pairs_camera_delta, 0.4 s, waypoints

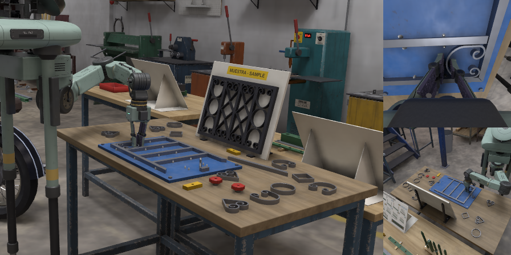R -216 61 1932, -6 98 20, -82 6 -57, 14. Base. Camera 1359, 4 -98 -22

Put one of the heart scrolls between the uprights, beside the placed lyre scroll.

position x=+0 y=-14 z=-2 rotation rx=+0.0 ry=+0.2 rz=+0.1 grip=+1
